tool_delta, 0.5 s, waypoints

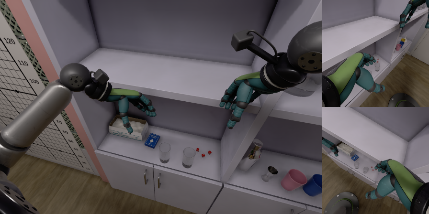R 175 299 308, -30 94 -16, 17 22 96, 83, tips 15 -2 125, 21 96 126, 4 96 125, -12 97 122, -27 93 108. L -61 385 359, 40 83 -39, -66 -3 -75, 82, tips 15 1 124, 21 -96 125, 4 -96 125, -12 -97 122, -28 -97 106. Camera 858, 0 67 74, 100 0 0

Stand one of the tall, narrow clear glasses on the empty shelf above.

R455546688483543521501t500500500i500500500m500501500r500500500l499503498 L420437622510522499501t500501500i500500500m500499500r500500500l500500500
